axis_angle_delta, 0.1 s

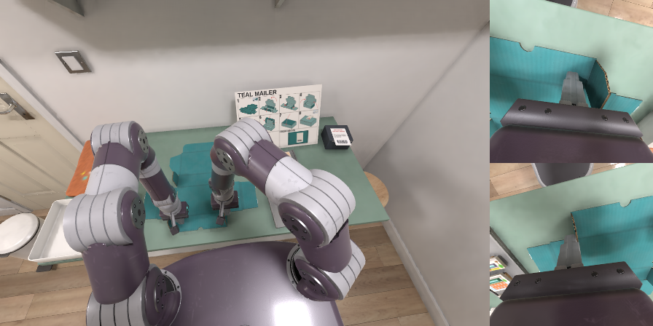R 338 3 65, -1 -1 -100, 7 100 -1, 0. L 352 195 15, 0 0 -100, 5 100 0, 0. Base. Head -10 54. Camera 14 -12 839, 57 -10 -81, -17 -98 0

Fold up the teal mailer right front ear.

right position: 0.1 2.2 -1.2; rotation: 0.93 -0.35 0.12 0.5; gripper: 0.0
left position: 0.0 0.0 -0.3; rotation: -0.37 0.70 -0.61 0.1
base: 0.0 0.0 0.0
